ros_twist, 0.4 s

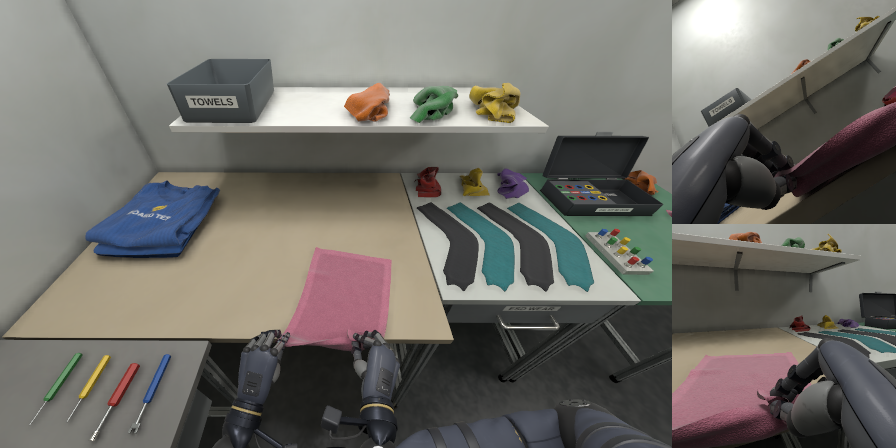R 382 -50 48, 72 33 -61, 67 -56 49, 1, tips 15 39 124, 21 53 126, 3 57 127, -13 47 122, -28 49 109. L 395 123 33, 86 -20 -47, -46 9 -88, 0, tips 14 -40 124, 22 -51 126, 2 -47 124, -12 -47 122, -28 -49 109. Base. Head 0 43. Camera 133 0 645, 73 0 -68, 0 -100 0

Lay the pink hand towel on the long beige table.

right_twist: {linear: {x: -0.018, y: 0.005, z: -0.015}, angular: {x: -0.05, y: -0.02, z: 0.02}}
right_gripper: {position: 0.000}
right_thumb: {thumb_x: 0.000, thumb_y: 0.000, thumb_z: 0.000}
right_index: {index_x: 0.000, index_y: 0.000, index_z: 0.000}
right_middle: {middle_x: 0.000, middle_y: 0.000, middle_z: 0.000}
right_ring: {ring_x: 0.000, ring_y: 0.000, ring_z: 0.000}
right_little: {little_x: 0.000, little_y: 0.000, little_z: 0.000}
left_twist: {linear: {x: -0.016, y: 0.004, z: -0.017}, angular: {x: 0.01, y: -0.17, z: 0.01}}
left_gripper: {position: 0.000}
left_thumb: {thumb_x: 0.000, thumb_y: 0.000, thumb_z: 0.000}
left_index: {index_x: 0.000, index_y: 0.000, index_z: 0.000}
left_middle: {middle_x: 0.000, middle_y: 0.000, middle_z: 0.000}
left_ring: {ring_x: 0.000, ring_y: 0.000, ring_z: 0.000}
left_little: {little_x: 0.000, little_y: 0.000, little_z: 0.000}
cmd_vel: {linear: {x: 0.000, y: 0.000}, angular: {z: 0.000}}
head: {pan: 0.00, tilt: 0.00}
